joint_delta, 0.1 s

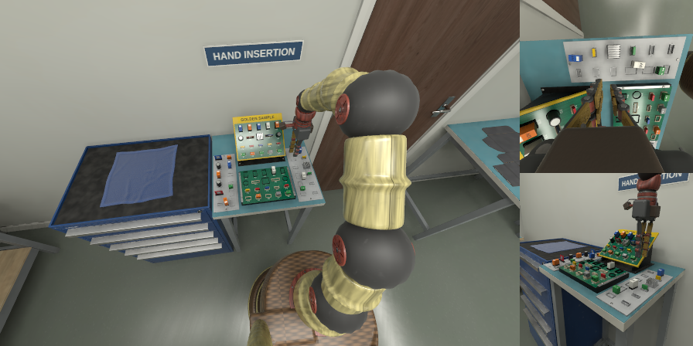R joints 3 18 24 88 1 50 82, 626 -27 111, 0 2 -100, -100 -6 0, 16. Torso joints 302. Camera 50 185 821, 55 -4 -84, -8 -100 0

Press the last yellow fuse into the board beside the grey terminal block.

R538539495462490500469499
